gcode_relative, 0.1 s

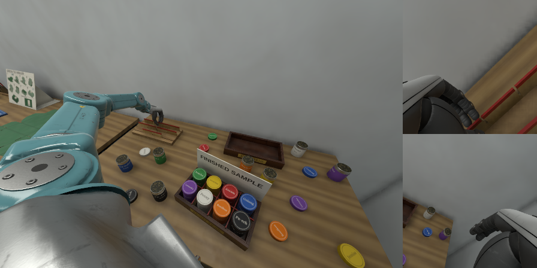R 452 -137 455, 0 0 -100, 100 0 0, 96, tips 15 -12 123, 21 106 124, 4 106 125. L 456 724 47, 0 0 -100, -93 -36 0, 15, tips 15 -32 125, 21 -62 125, 4 -62 125. Base. Head 43 40. Camera 131 58 531, 56 52 -64, 68 -73 0

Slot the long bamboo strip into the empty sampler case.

T2 G91 G1 X-0.2 Y0.3 Z-1.2 A0.0 B0.0 C0.0 S7.3
T2 M100 (thumb) 0.1 -2.0 0.1
T2 M100 (index) 0.0 1.7 0.1
T2 M100 (middle) 0.0 1.8 0.1
